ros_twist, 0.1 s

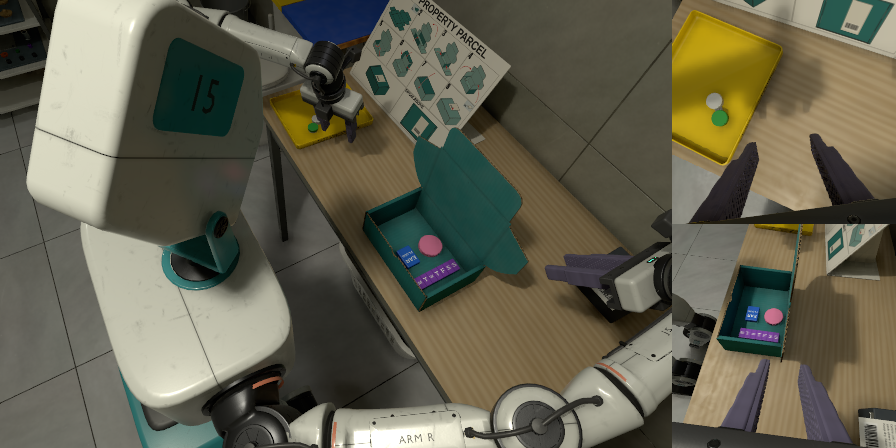R 594 -236 254, -3 57 -82, 100 0 -4, 35. L 481 320 119, 26 15 -95, 51 -86 0, 63. Base. Camera 73 -311 891, 30 44 -85, 87 -49 5

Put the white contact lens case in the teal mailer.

right_twist: {linear: {x: 0.000, y: 0.000, z: 0.000}, angular: {x: 0.00, y: 0.00, z: 0.00}}
right_gripper: {position: 0.035}
left_twist: {linear: {x: -0.025, y: 0.234, z: -0.031}, angular: {x: 0.03, y: -0.05, z: 0.39}}
left_gripper: {position: 0.063}
cmd_vel: {linear: {x: 0.000, y: 0.000}, angular: {z: 0.00}}
